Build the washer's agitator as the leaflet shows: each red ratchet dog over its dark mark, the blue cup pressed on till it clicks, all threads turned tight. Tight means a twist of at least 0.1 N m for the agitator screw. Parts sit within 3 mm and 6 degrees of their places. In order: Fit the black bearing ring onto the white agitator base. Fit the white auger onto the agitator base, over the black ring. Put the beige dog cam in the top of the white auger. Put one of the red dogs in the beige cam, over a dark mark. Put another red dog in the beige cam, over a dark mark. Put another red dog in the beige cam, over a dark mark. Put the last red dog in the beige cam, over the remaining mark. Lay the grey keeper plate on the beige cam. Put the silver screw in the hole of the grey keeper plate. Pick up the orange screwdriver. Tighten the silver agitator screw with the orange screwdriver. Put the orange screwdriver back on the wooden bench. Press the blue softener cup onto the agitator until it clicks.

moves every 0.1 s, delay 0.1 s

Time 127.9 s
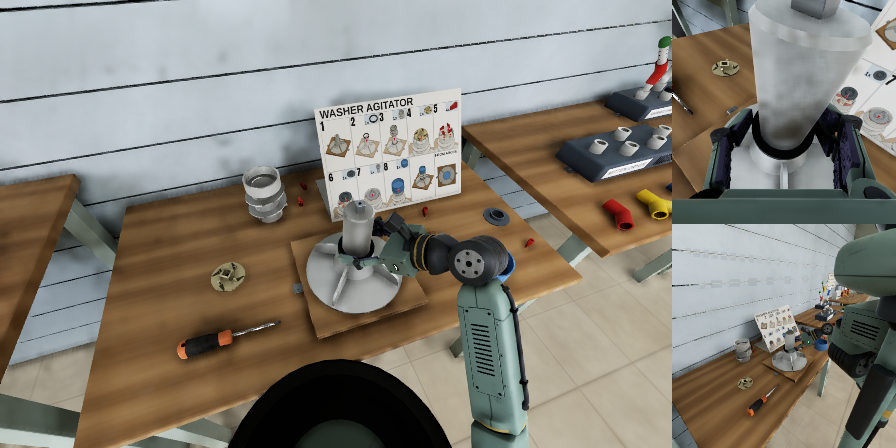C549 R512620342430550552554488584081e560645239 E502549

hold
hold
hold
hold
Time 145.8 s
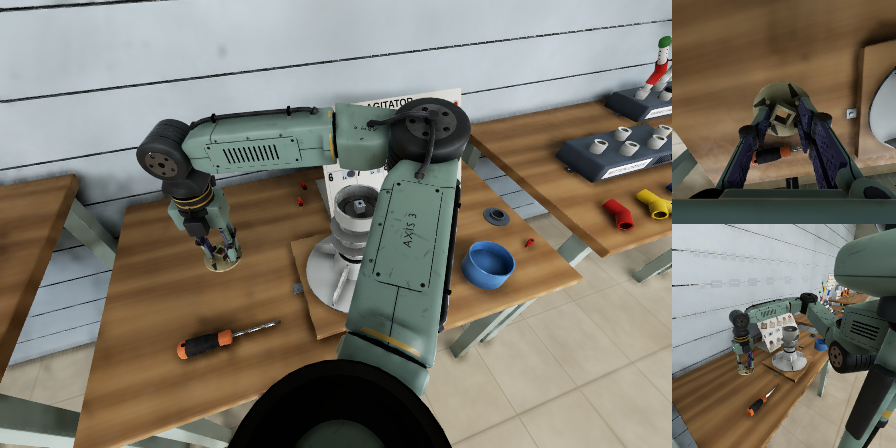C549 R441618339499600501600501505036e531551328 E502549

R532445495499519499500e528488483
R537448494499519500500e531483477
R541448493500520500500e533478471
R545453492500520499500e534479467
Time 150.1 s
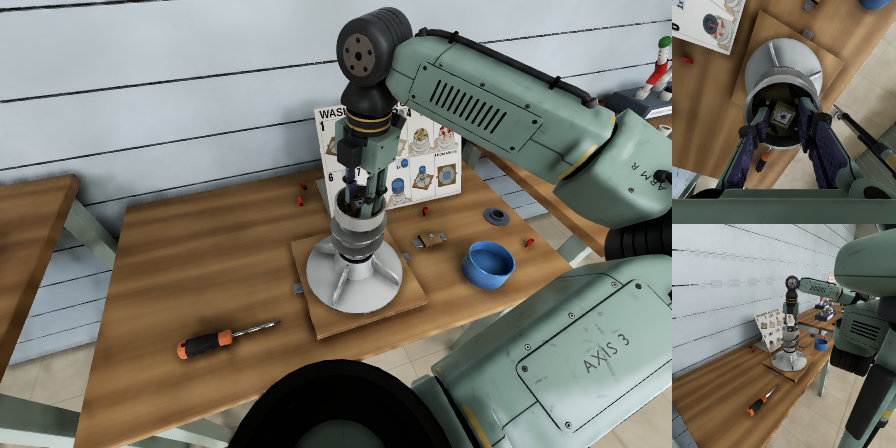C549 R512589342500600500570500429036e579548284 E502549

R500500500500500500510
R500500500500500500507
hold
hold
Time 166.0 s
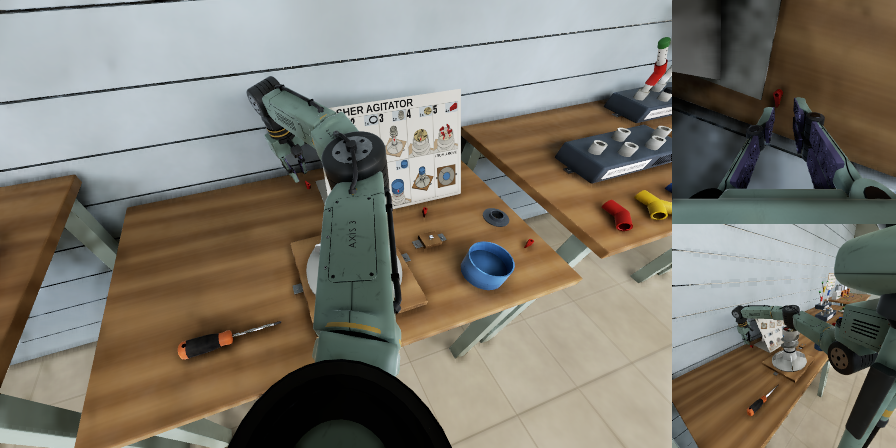C549 R472633421519597512418522448024e508568337 E502549

R499497501
hold
hold
hold
Re497495500
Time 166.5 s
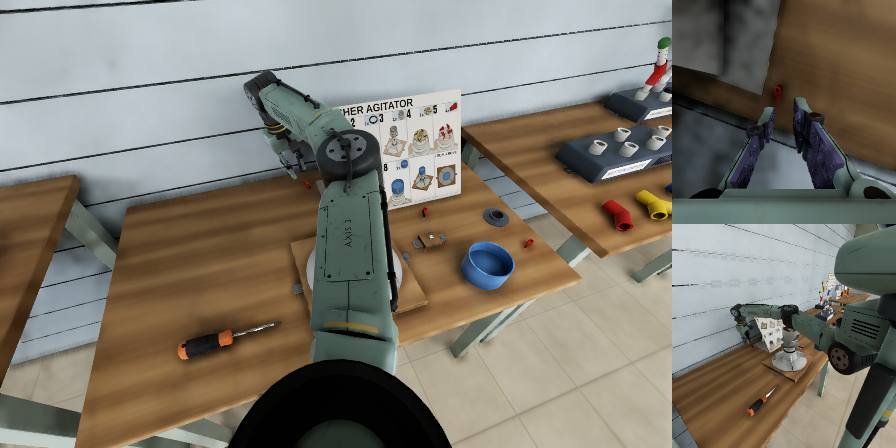C549 R472631422519597513418522448024e507568337 E502549

Re494489499
Re494486499
Re493481498
R500499500e492484499
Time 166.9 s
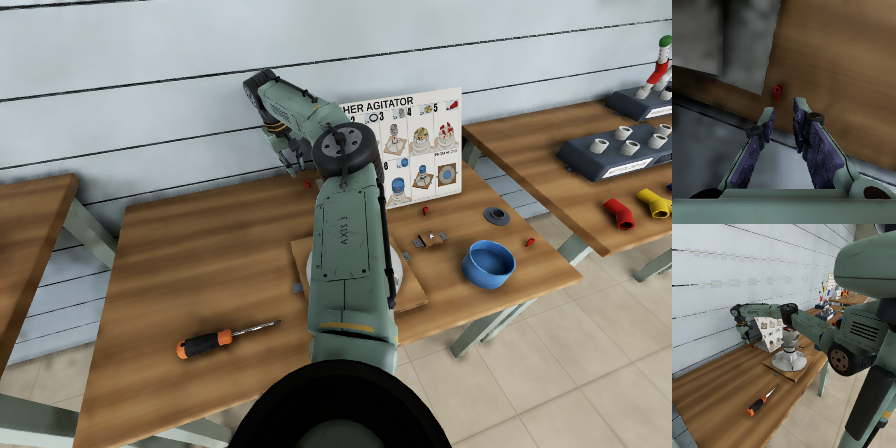C549 R472630422519597512418522448024e506563336 E502549

Re493488499
hold
hold
hold
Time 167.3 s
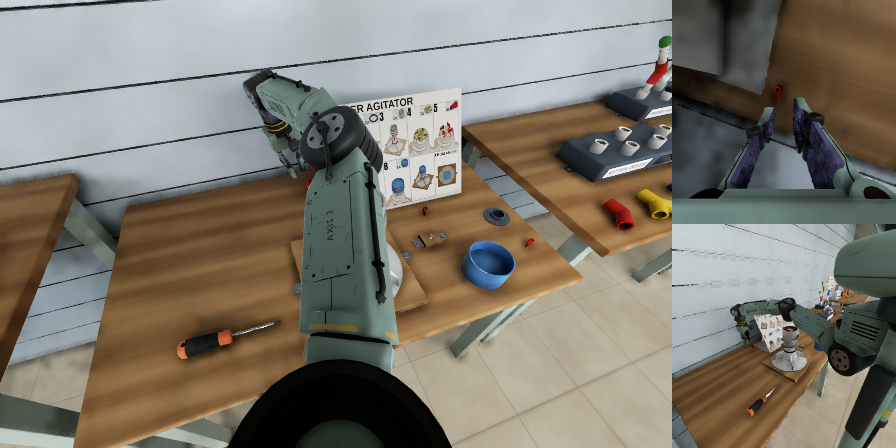C549 R472630422519597513418523448024e503558336 E502549

R503504500499502500497
R506508500499504500500
R510514500500506501500
R513518500500507501500
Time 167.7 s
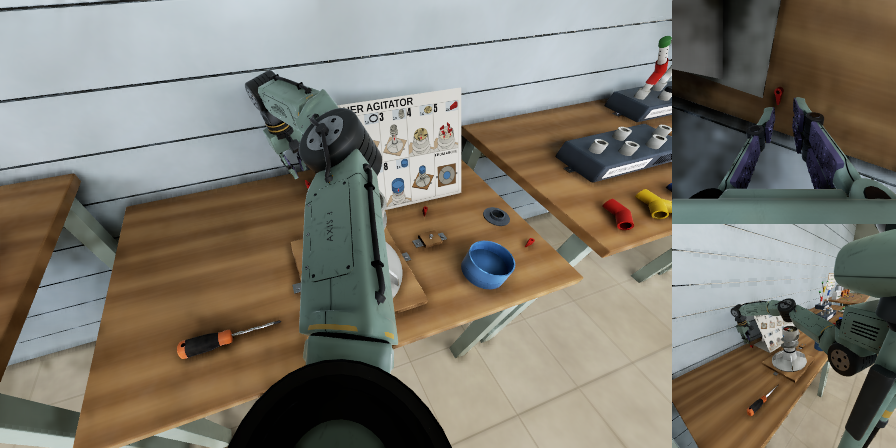C549 R473633422519598511416522451021e504560336 E502549

R514521499500507501500
R512521499500505500500
R508518499500503500500
R504515500
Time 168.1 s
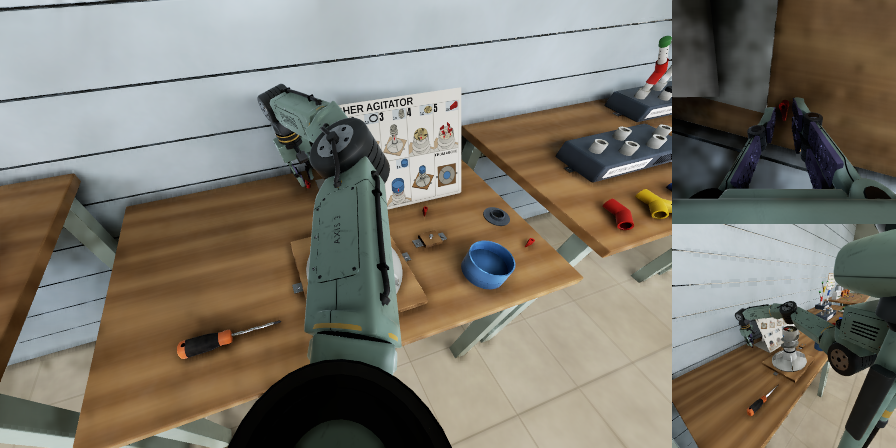C549 R479641422519598509412521458021e507565337 E502549

R502510500
R501504501
R501501500
Re498498501
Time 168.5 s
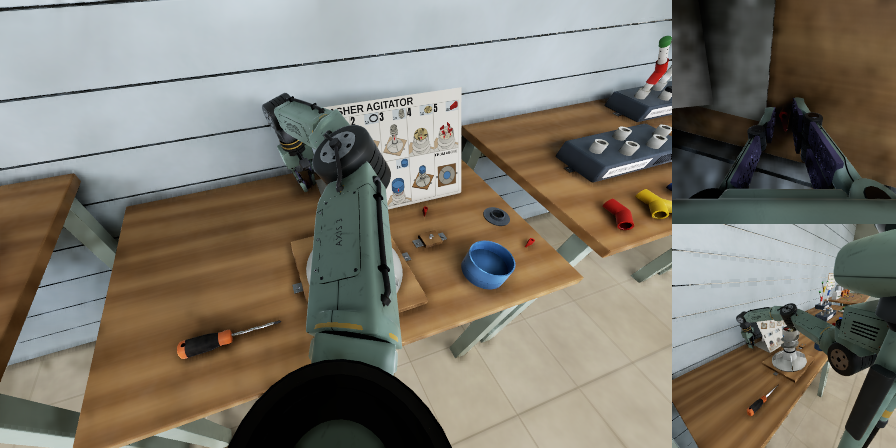C549 R480645422519598509411521459021e507566337 E502549

R500500500500500500487
hold
R500500500
hold
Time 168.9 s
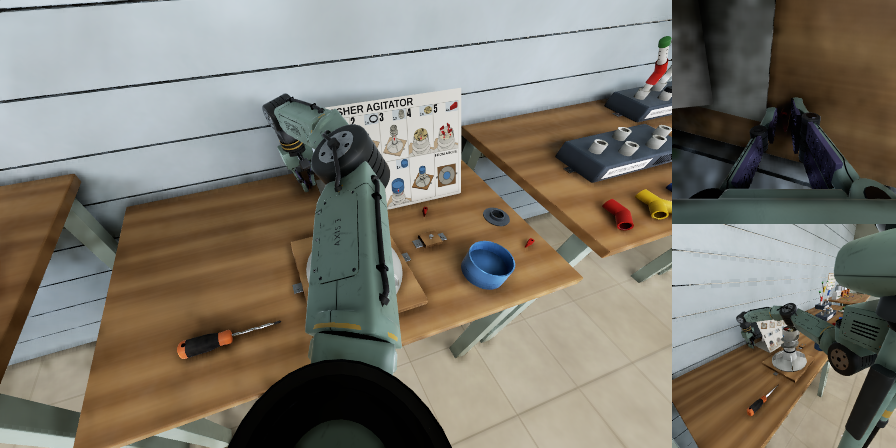C549 R479645422519598509411521459014e507566337 E502549

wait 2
R500500500500500500497
R500500500500500500497
R500500500500500500497
R500500500500500500497
R500500500500500500497
R500500500500500500497
R500500500500500500497
R500500500500500500497
R500500500500500500497
R500500500500500500497
R500500500500500500497
R499498499500500500497
R498495496500500500497
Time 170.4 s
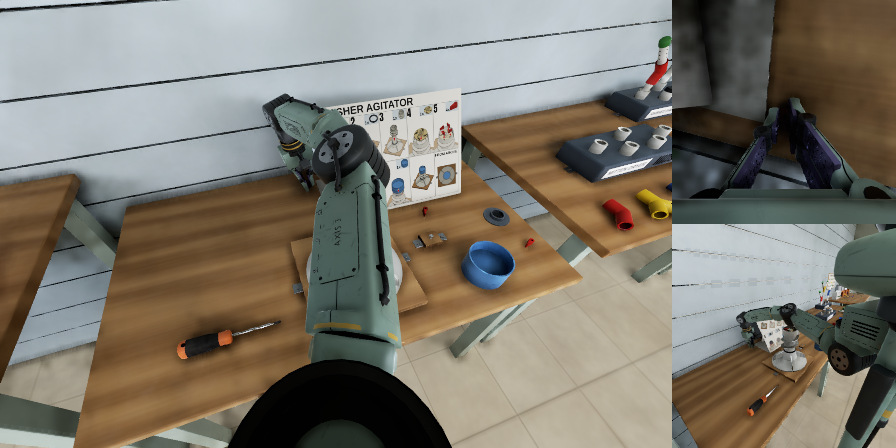C549 R479645422519598509411521459011e507566337 E502549

R495493490500500500497
R492494483499500500497
R488496477498499502497e512483496
R487498474497498505497
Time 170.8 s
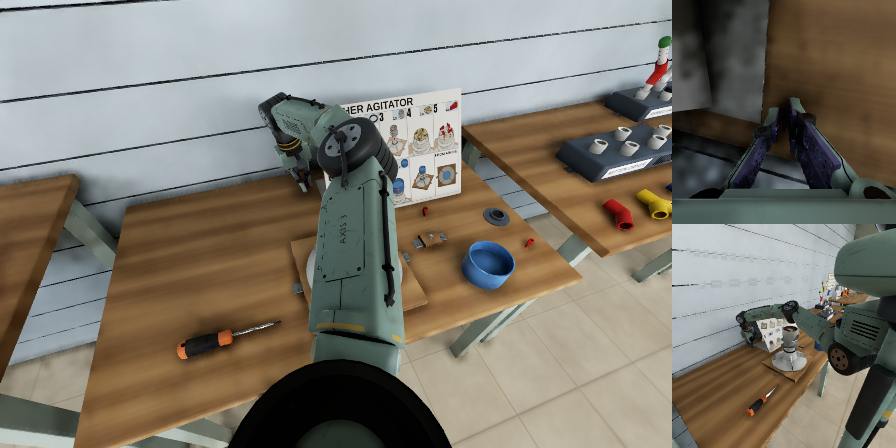C549 R477643416519598509411520458011e511560336 E502549

R487500474495497509497
R488502475494496512497
R490505481494496511497
R493507488496497508497
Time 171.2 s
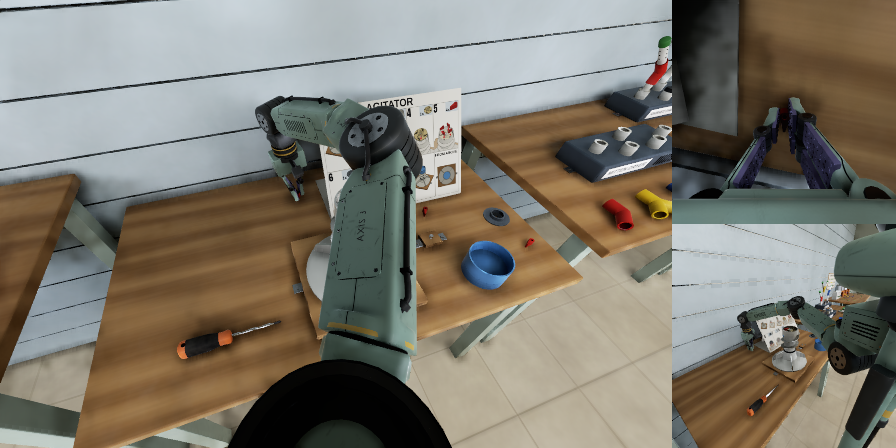C549 R472643407508600504412509454010e519558334 E502549

R496506495
R499504499499500501500
R500502500
R500501500500500500510
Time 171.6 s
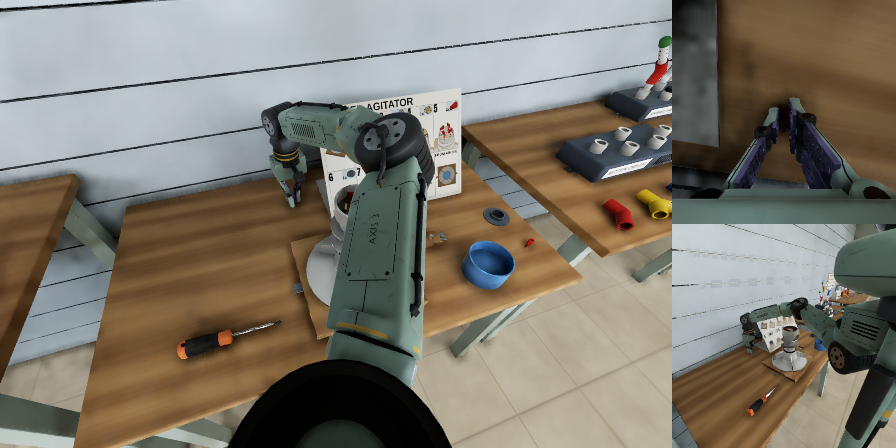C549 R470645404500600500412500452010e522560334 E502549

hold
hold
hold
hold
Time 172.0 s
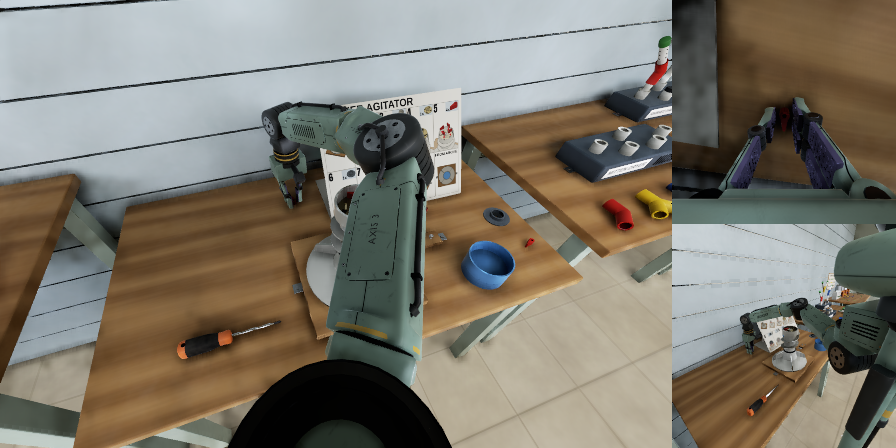C549 R470645404500600500412500452021e522560334 E502549

hold
R500499500500494500500
R500498500500488500500e500499500
R500498500500485500500
R500498500500486500500
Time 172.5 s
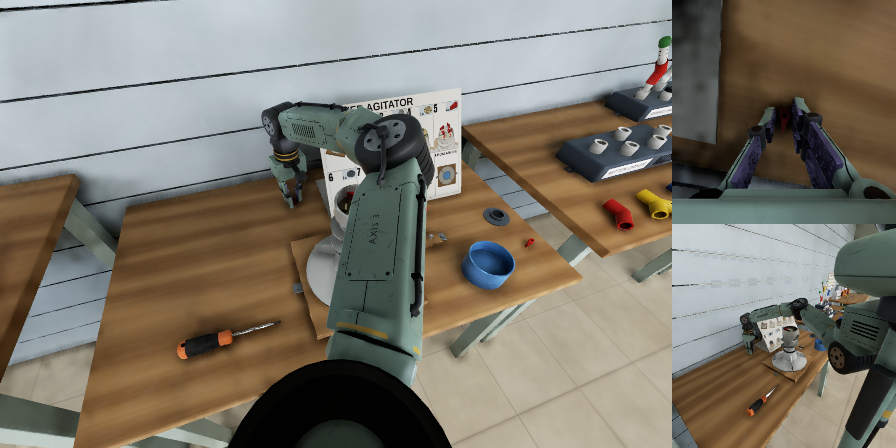C549 R470645404500600500418500442021e522560334 E502549

R500499500500491500500
R500499500
hold
R500500500500500500488
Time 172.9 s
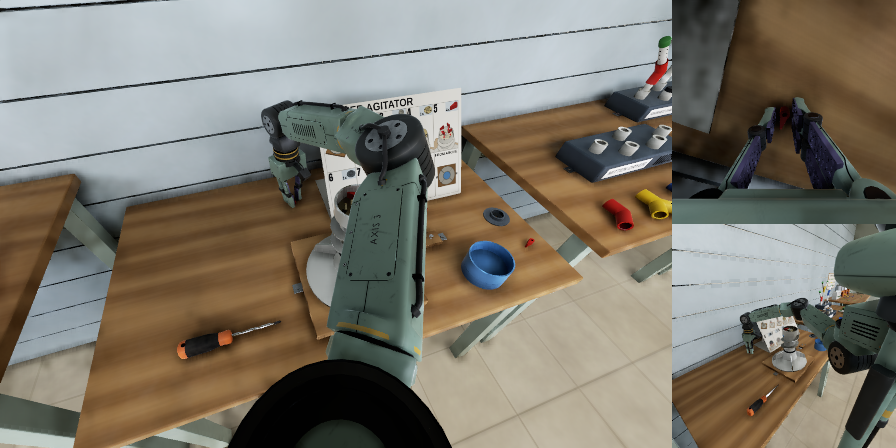C549 R470644404500600500425500434021e523560334 E502549

hold
hold
hold
hold
